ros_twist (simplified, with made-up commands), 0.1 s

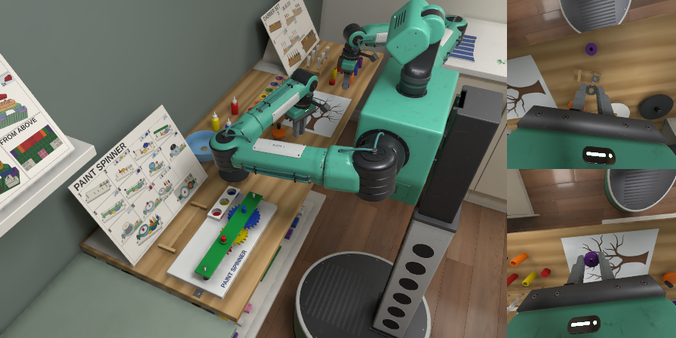R 325 -454 125, 0 1 -100, -9 100 1, 27. L 389 -99 109, 1 -1 -100, 36 93 0, 21. Base. Camera 0 1052 1050, 33 -66 -68, -90 -44 0

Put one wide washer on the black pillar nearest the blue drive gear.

right_twist: {linear: {x: 0.000, y: 0.003, z: 0.002}, angular: {x: 0.00, y: 0.00, z: 0.00}}
right_gripper: {position: 0.000}
left_twist: {linear: {x: 0.012, y: 0.235, z: 0.026}, angular: {x: 0.00, y: 0.04, z: 0.15}}
left_gripper: {position: 0.000}
cmd_vel: {linear: {x: 0.000, y: 0.000}, angular: {z: 0.00}}
